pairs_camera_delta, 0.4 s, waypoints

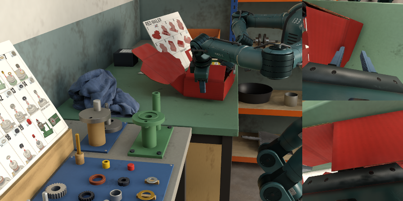R 286 -96 1681, -55 74 39, -25 30 -92, 9. L 203 -62 1437, 15 63 76, -20 77 -60, 46. Base. Camera 523, -3 -94 -34

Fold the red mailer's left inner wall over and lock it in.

R: position x=-6 y=+7 z=+0 rotation rx=+2.6 ry=+2.3 rz=+1.1 grip=-8 | L: position x=+12 y=+10 z=+26 rotation rx=-19.6 ry=-1.5 rz=+7.7 grip=+4 | base forward=+0 left=+0 turn_left=+0.0
